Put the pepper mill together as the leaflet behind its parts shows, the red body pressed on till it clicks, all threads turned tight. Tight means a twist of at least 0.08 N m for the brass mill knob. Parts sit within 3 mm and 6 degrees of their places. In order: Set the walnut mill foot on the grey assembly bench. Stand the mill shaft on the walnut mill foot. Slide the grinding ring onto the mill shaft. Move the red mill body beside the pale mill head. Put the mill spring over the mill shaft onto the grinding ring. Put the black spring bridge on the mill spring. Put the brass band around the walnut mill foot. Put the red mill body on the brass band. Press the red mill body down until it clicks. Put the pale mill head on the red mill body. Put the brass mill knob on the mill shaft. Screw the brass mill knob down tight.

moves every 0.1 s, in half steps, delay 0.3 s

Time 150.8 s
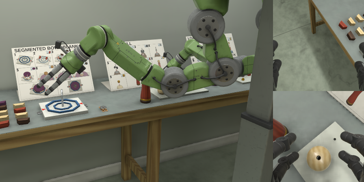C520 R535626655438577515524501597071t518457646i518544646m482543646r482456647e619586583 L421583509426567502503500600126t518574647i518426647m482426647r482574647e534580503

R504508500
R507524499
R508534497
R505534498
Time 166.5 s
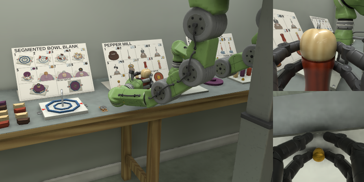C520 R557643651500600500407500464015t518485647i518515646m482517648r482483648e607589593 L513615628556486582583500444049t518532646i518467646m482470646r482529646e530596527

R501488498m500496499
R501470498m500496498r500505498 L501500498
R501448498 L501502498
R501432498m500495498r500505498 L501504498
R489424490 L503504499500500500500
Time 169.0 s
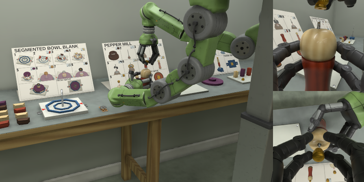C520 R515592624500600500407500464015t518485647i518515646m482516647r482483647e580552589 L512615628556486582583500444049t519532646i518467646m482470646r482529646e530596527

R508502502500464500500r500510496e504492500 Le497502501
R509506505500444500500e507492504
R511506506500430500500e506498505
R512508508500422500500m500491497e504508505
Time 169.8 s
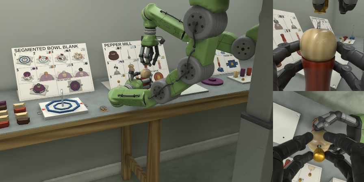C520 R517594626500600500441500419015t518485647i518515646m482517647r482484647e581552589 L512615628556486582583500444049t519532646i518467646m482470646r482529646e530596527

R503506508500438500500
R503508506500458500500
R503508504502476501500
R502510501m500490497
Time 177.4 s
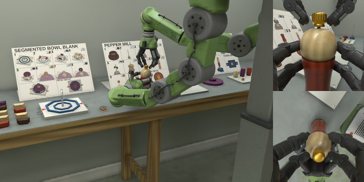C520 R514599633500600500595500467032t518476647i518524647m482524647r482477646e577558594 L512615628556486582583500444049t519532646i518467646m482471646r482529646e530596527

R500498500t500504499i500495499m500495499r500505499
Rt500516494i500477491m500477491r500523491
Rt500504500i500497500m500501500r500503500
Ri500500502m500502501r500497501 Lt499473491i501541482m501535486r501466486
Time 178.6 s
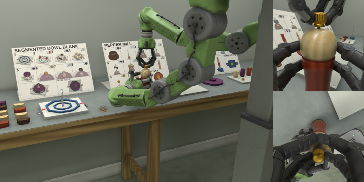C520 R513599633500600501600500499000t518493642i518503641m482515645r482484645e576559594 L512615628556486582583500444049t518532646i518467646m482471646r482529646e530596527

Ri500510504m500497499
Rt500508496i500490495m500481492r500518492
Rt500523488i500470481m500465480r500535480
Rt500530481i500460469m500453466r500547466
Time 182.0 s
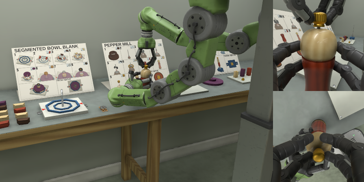C520 R513599633500600501600500499014t518483644i518513644m482517646r482483646e576558594 L512615628556486582583500444049t518532646i518467646m482471646r482529646e530596527

Rt500519488i500474481m500456469r500544469
Rt500512492i500482489m500463477r500537477
R503498499499504502500t500506497i500490496m500471485r500529485
R505498498499522502500t500499500i500499500m500479491r500521491
R510498498500548500500t500493503i500508504m500489496r500511496
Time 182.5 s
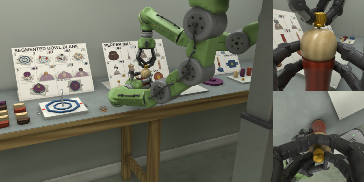C520 R513599633500600501600500499000t518493640i518502638m482515645r482485645e576559594 L512615628556486582583500444049t518532646i518467646m482471646r482529646e530596527

R516498495500580500500t500488504i500516506m500498499r500502499
R518500491500604500500t500497502i500506503m500489496r500511496
R517500489498616499500t500516493i500480489m500469484r500531484
R514500487498618499500t500531482i500461472m500455468r500545468
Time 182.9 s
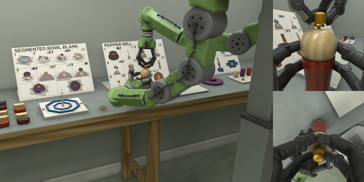C520 R514599633500600501597500476003t518488642i518507641m482516646r482484646e578558594 L512615628556486582583500444049t518532646i518467646m482471646r482529646e530596527

R513500484500618500500t500526483i500466474m500454465r500546465e512492490
R509498482500618500500t500516490i500478485m500460473r500540473e509496491
R505498482499618502500t500510494i500486492m500467481r500533481e507486490 Le499500502
R500498482499618502500t500504498i500494498m500475488r500525488e506478489 Le500506500
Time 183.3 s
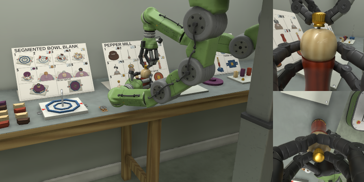C520 R517599631500600500549500413000t518493640i518502638m482515645r482485645e581556591 L512615628556486582583500444049t518532646i518467646m482471646r482529646e530596527

R498498481500618500500t500497501i500503502m500484494r500516494e502476492 Le500508500
R495498484498618499500t500491503i500512505m500494498r500506498
R491498486498618499500t500489504i500515506m500498499r500502499
R488500489499618502500t500498501i500503502m500489496r500511496e492484498
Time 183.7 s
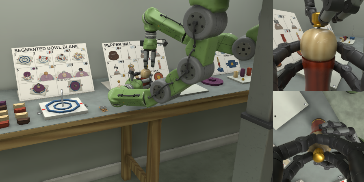C520 R517599628499600501477500403000t518492641i518503639m482515645r482484645e582554589 L512615628556486582583500444049t518532646i518467646m482471646r482529646e530596527

R486500493499618502500t500518492i500477488m500469484r500531484e488494501 Le499498502
R485500494500618500500t500531481i500460470m500455468r500545468e485496503
R485498499500618500500t500526484i500466474m500454466r500546466e484494505
R485498503500618500500t500516491i500477485m500460474r500540474e487494504
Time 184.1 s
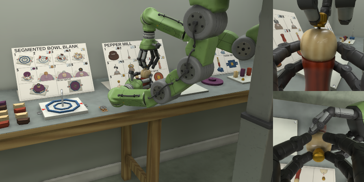C520 R514599624500600500407500462011t518485643i518512643m482516646r482484646e581549588 L512615628556486582583500444049t518532646i518467646m482471646r482529646e530596527

R486498506499618502500t500510495i500485492m500467482r500533482e485492508 Le496498503
R488498510501616503500t500504498i500493497m500475488r500525488e486492509
R491498513502618501500t500497501i500502501m500484494r500516494e489494508
R494498515500618500500t500491503i500511505m500494498r500506498e490494511
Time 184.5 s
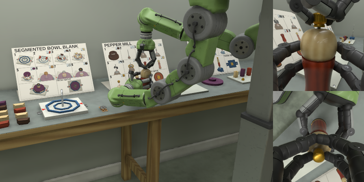C520 R511599625500600500410500544000t518493640i518503639m482515645r482485645e578548589 L512615628556486582583500444049t518532646i518467646m482471646r482529646e530596527

R496498516499618502500t500489504i500515506m500498500r500502500e491496513 Le496496503
R500500518499618502500t500498501i500503501m500488496r500511496e495498513
R504500518500620500500t500517492i500477487m500469484r500531484e499496511
R510500516500616500500t500531481i500460470m500454467r500545467e501500507
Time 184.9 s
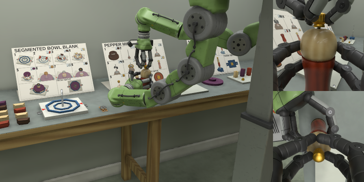C520 R509599627500600500463500593002t518488642i518506641m482516646r482484646e576546590 L512615628556486582583500444049t518532646i518467646m482471646r482529646e530597527

R510498512502594501500t500526484i500467474m500454465r500546466e503502506
R510498507502568501500t500519488i500475482m500457469r500543470e502500505
R505498503500538500500t500510494i500486491m500466480r500533480 L504504497
R504498500500514500500t500493502i500508504m500489495r500511495
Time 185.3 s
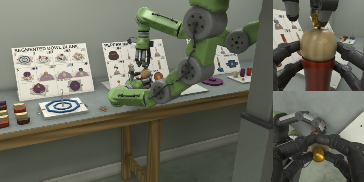C520 R509599631500600500545500589000t518492640i518502638m482515646r482485645e575546593 L512615628556486582583500444049t518532646i518467646m482471646r482529646e530596527

R503498499t500480505i500525508m500507501r500494501
Rt500480505i500526508m500509501r500491501
Rt500488503i500518505m500509501r500491501
Ri500506502m500505501r500494501
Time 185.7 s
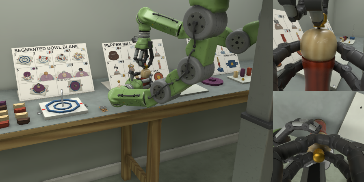C520 R510599632500600500571500570000t518489641i518505640m482516646r482484645e576546593 L512615628556486582583500444049t518532646i518467646m482471646r482529646e530596527

Rt500501501r500499501
Ri500499500m500499500
Rt500502501i500498500m500499500r500501500
hold
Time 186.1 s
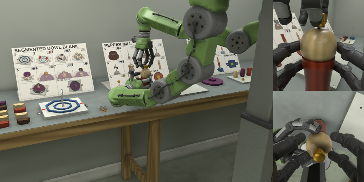C520 R509599632500600500571500571037t518474647i518527647m482524647r482476647e576546593 L512615628556486582583500444049t518532646i518467646m482471646r482529646e530596527

R503498499500496500500t500501500
R502498496500478500500
R499498493500452500500t500501500i500499500
R497500489500420500500
R495500484500396500500t500501500
R498498481500384500500e495528493 Le499498502
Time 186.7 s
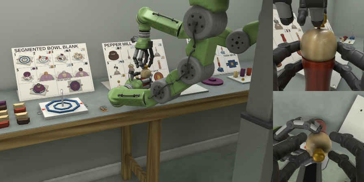C520 R509599631500600500563500578035t518475647i518525647m482524647r482476647e576546593 L512615628556486582583500444049t518532646i518467646m482471646r482529646e530596527

R503498481500382500500
R506498483500382500500
R511500483500382500500
R515500485500382500500
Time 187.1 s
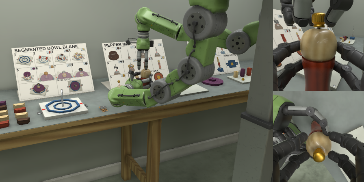C520 R508599628500600500494500600033t518476647i518525647m482524647r482476647e575549592 L512615628556486582583500444049t518532646i518467646m482471646r482529646e530596527

R518500487500382500500e505530496 Le499498502
R518498491500382500500e505522498
R519500494501382498500e509508500
R521498499501382498500e512496499 Lt501473491m499535486e499504502
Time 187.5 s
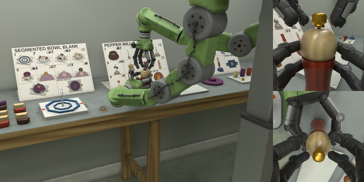C520 R510599625499600501415499553033t518476647i518525647m482524647r482476647e577557589 L512615628556486582583500444049t518532646i518467646m482471646r482529646e530595527

R520500501499382497500e512496502
R520500506499384497500e509498505
R518496509500382500500e509494505 Le496498503
R517498511500382500500e508496506
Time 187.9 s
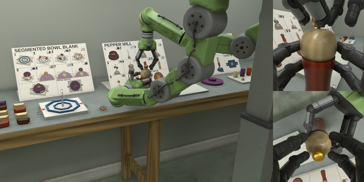C520 R513599624499600501402499482033t518476647i518525647m482524647r482476647e579558589 L512615628556486582583500444049t519532646i518467646m482471646r482529646e530595528

R513500514500382500500e504498509
R510498516500382500500e499498511
R505498516500380500500e496496512
R502498517500382500500e494500511
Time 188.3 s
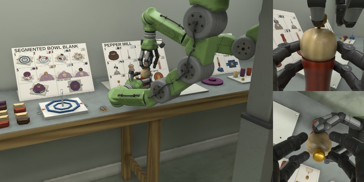C520 R517599627500600500456500410033t518476647i518525647m482524647r482476647e581558590 L512615628556486582583500444049t519532646i518467646m482471646r482529646e530595527

R498500517502382501500e491500513 Le499500502
R494498515502382501500
R491498513502382501500
R490498511502382501500
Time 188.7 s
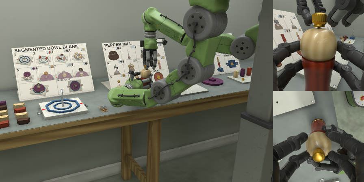C520 R517599630500600500539500408033t518476647i518525647m482524647r482476647e580558592 L512615628556486582583500444049t519532646i518467646m482471646r482529646e530596527

R487498507502386501500
R489498503500406500500
R493498501500430500500t500503500i500496500m500497500r500503500
R498498499502462501500t500509500i500490500m500491500r500509500
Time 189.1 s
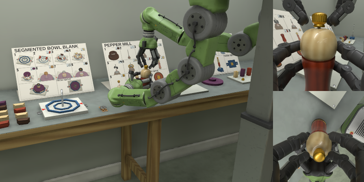C520 R514599633500600500591500458033t518476647i518525647m482524647r482476647e578558594 L512615628556486582583500444049t519532646i518467646m482471646r482529646e530596527

R501498498502486501500t500505500i500494500m500495500r500505500
Rt500506500i500493500m500494500r500506500
Rt500503499i500495498m500495498r500505498
Rt500512495i500482492m500481492r500518492
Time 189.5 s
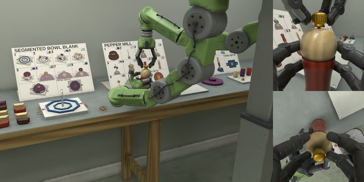C520 R513599633500600500600500499020t518482647i518518647m482519647r482482647e576559594 L512615628556486582583500444049t519532646i518467646m482471646r482529646e530596527

Rt500520490i500471484m500469484r500530484
Rt500519490i500473484m500466482r500533482
Rt500511494i500484491m500471485r500528485
Rt500504498i500495498m500481492r500519492
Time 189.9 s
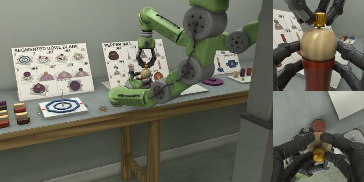C520 R513599633500600500600500499000t518493643i518504641m482516646r482484646e576559594 L512615628556486582583500444049t519532646i518467646m482471646r482529646e530596527

Rt500497501i500504502m500491497r500510497
Rt500492502i500510504m500497499r500503499
Rt500493502
Rt500499500i500502500m500491497r500509497
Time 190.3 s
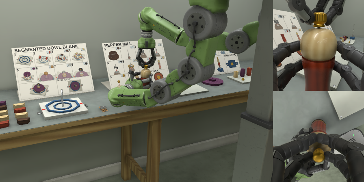C520 R513599633500600500600500499000t518492643i518504642m482516646r482484646e576559594 L512615628556486582583500444049t519532646i518467646m482471646r482529646e530596527

Rt500512495i500485492m500477490r500522490
Rt500523488i500470481m500464479r500536479
Rt500523486i500469478m500458472r500542472
Rt500514492i500480488m500465480r500535480
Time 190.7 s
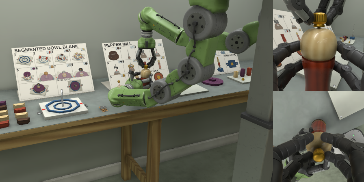C520 R513599633500600500600500499007t518487644i518510644m482517646r482483646e576559594 L512615628556486582583500444049t519532646i518467646m482471646r482529646e530596527

Rt500508496i500489494m500473487r500527487
Rt500501499i500498499m500482493r500518493
Rt500494501i500507503m500492497r500508497
Rt500491503i500512505m500497499r500503499
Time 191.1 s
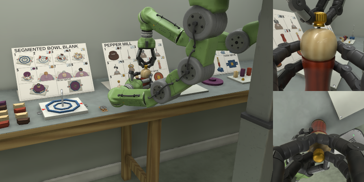C520 R513599633500600500600500499000t518493642i518503640m482515646r482485646e576559594 L512615628556486582583500444049t519532646i518467646m482471646r482529646e530596527

Ri500510504
Rt500508497i500490495m500480491r500520491
Rt500523488i500469481m500463479r500537479
Rt500531480i500460469m500452464r500547465
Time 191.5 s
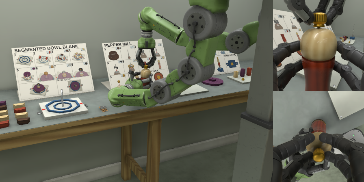C520 R513599633500600500600500499010t518485644i518511644m482517646r482483646e576559594 L512615628556486582583500444049t519532646i518467646m482471646r482529646e530596527

Rt500521486i500472479m500456469r500544469
Rt500515491i500480487m500463477r500537477
Rt500508495i500489494m500471485r500529485
Rt500501499i500497499m500479491r500521491
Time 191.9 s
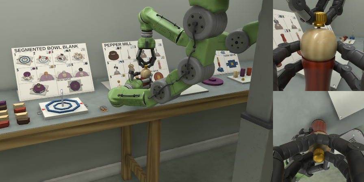C520 R513599633500600500600500499000t518493641i518502639m482515645r482485645e576559594 L512615628556486582583500444049t519532646i518467646m482471646r482529646e530596527

Rt500495502i500506503m500489496r500511496
Rt500490503i500514505m500497499r500503499
Ri500513505
Rt500508496i500491495m500478490r500522490
Rt500525487i500468479m500461476r500539476
Rt500531481i500460469m500452464r500547465
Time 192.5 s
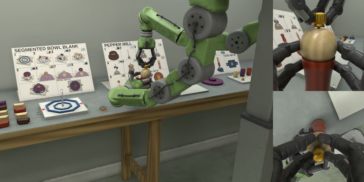C520 R513599633500600501600500499005t518487643i518508642m482517646r482484646e576559594 L512615628556486582583500444049t519532646i518467646m482471646r482529646e530596527

Rt500520488i500472480m500455469r500544469 Lt499472491i501541482m501535486r501465486
Rt500513492i500480488m500462477r500538477 Li501542482m501535486r501465486
Rt500507496i500489494m500470484r500530484 Li501541482m501535486r501465486
Rt500501499i500497499m500478490r500522490 Li501541482m501535486r501465486
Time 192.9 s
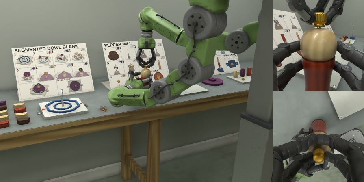C520 R513599633500600500600500499000t518493640i518503639m482515645r482485645e576559594 L512615628556486582583500444049t519532646i518467646m482471646r482529646e530596527

Rt500494502i500506503m500488496r500512496 Li501541482m501535486r501466486
Rt500489504i500515506m500497499r500503499 Li501541482m501535486r501466486
Li501541482m501535486r501466487
Rt500508497i500490495m500477490r500523490 Li501541482m501535486r501466487
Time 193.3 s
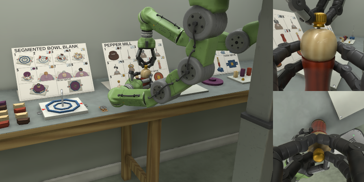C520 R513599633500600501600500499000t518490641i518504640m482516646r482484646e576559594 L512615628556486582583500444049t518532646i518467646m482471646r482529646e530596527

Rt500526486i500466478m500460475r500540475 Li501541482m501535486r501466486
Rt500531480i500459468m500452464r500548464 Li501541482m501535486r501466486
Rt500520487i500473480m500455468r500544468 Li501541482m501535486r501466486
Rt500513492i500482489m500462477r500538477 Li501541482m501535486r501466486
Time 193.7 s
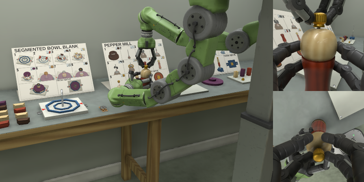C520 R513599633500600500600500499000t518492641i518503639m482516646r482485646e576559594 L512615628556486582583500444049t518532646i518467646m482471646r482529646e530596527

Rt500507496i500490495m500470484r500530484 Li501541482m501535486r501466486
Rt500501500i500498500m500478490r500521491 Li501541482m501535486r501466486
R504498500499504502500t500494502i500507503m500487495r500512495 Li501541482m501535486r501466487
R507498499499524502500t500489504i500515506m500497499r500503499 Li501541482m501535486r501466487
R510500498500548500500i500514506 Li501541482m501535486r501466486
R514500494500580500500t500508497i500490496m500477490r500523490 Li501541482m501535486r501466486
R518500491500604500500t500526486i500466478m500460475r500540475 Li501541482m501535486r501466487
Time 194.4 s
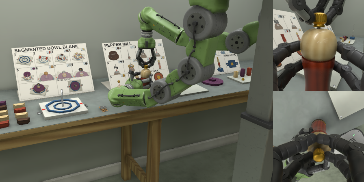C520 R513599633499600500600501496002t518488642i518506641m482516646r482484646e576559594 L512615628556486582583500444049t518532646i518467646m482471646r482529646e530596527

R517498489500616500500t500531481i500459468m500452464r500547465 Li501541482m501535486r501466487
R515498488498618499500t500520488i500473480m500455469r500544469e511494492 Li501541482m501535486r501466486
R513498484498618499500t500513493i500482489m500462477r500538477 Li501541482m501535486r501466486
R509498482500616500500t500507496i500489494m500470484r500530484 Li501541482m501535486r501466486
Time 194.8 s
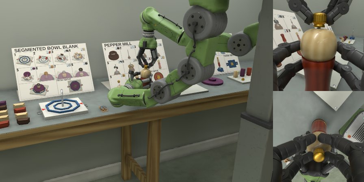C520 R515599632500600501580501440000t518493640i518503639m482515646r482485645e579558593 L512615628556486582583500444049t518532646i518467646m482471646r482529646e530596527

R503498481500618500500t500500499i500498499m500478490r500522490 Li501541482m501535486r501466486
R500498482499618502500t500494502i500507503m500488495r500512495 Li501541482m501535486r501466486
R498498483499618502500t500488504i500515506m500497499r500503499 Li501541482m501535486r501466487
R495498484498618499500t500490504i500514506 Li501541482m501535486r501466486
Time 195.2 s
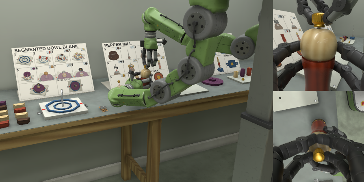C520 R517599629500600501509501400000t518492640i518503639m482515646r482485646e582556590 L512615628556486582583500444049t518532646i518467646m482471646r482529646e530596527

R489500486498618499500t500508497i500490495m500477490r500522490 Li501541482m501535486r501466486
R488500489500618500500t500526486i500466478m500460475r500540475e490480497 Lt500473491i501541482m501535486r501466487
R487498491499618502500t500532481i500459469m500453465r500547465e489492499 Li501541482m501535486r501466487
R487498495499618502500t500520488i500474481m500456469r500545469e488496501 Li501541482m501535486r501466486
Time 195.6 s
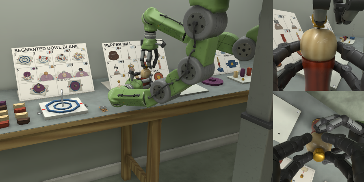C520 R516599626500600500439500421017t518482644i518515644m482517646r482483646e582552588 L512615628556486582583500444049t518532646i518467646m482471646r482529646e530596527

R485498499499618502500t500513493i500482489m500462477r500538477e485494503 Lt500472491i501541482m501535486r501465486
R485498503500618500500t500507496i500490495m500470484r500530484e484492505 Li501541482m501535486r501465486
R486498506500618500500t500500499i500498500m500478491r500522491e482496509 Li501542482m501535486r501465486e499500502
R488498510500618500500t500494502i500507504m500488496r500512496e485494508 Li501541482m501535486r501465486
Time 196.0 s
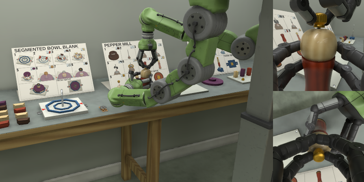C520 R513599624500600500400500493000t518493640i518502638m482515645r482485645e580549588 L512615628556486582583500444049t518532646i518467646m482471646r482529646e530596527

R491500513502618501500t500488504i500515506m500497499r500503499e489492508 Li501541482m501535486r501466486
R494500515502618501500t500490504i500514506e490496511 Li501541482m501535486r501466486e499498502
R498500517499616502500t500508497i500490495m500477490r500523490e494502512 Li501541482m501535486r501466487e499496502
R500500518499618502500t500527486i500466478m500460475r500540475e496496512 Li501541482m501535486r501466487
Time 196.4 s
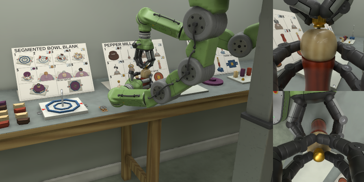C520 R509599625500600500429500570000t518490641i518504640m482516646r482484646e577547589 L512615628556486582583500444049t518532646i518467646m482471646r482529646e530596527

R504500518502618501500t500532480i500459468m500452464r500547464e500496509 Li501541482m501535486r501466486
R508498515502614501500t500520487i500474480m500455468r500545468e503496508 Li501541482m501535486r501466486
R510498512502594501500t500513493i500482489m500462477r500538477e503500506 Li501541482m501535486r501466486
R509498509500570500500t500509495i500487493m500466481r500533482e503502504 Li501541482m501535486r501466487
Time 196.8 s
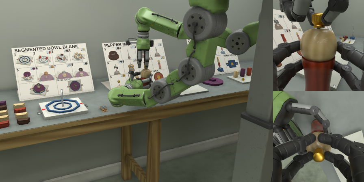C520 R508599629500600500505500600000t518492640i518503639m482515646r482485646e575546592 L512615628556486582583500444049t518532646i518467646m482471646r482529646e530595527

R507498504500538500500t500502498i500496498m500475487r500525488e501504503 Li501541482m501535486r501466487
Rt500488503i500513505m500493497r500507497 Li501541482m501535486r501466486
Rt500479506i500526508m500507501r500493501 Li501541482m501535486r501466486
R503500499500500500500m500509501r500491501 Li501541482m501535486r501466486
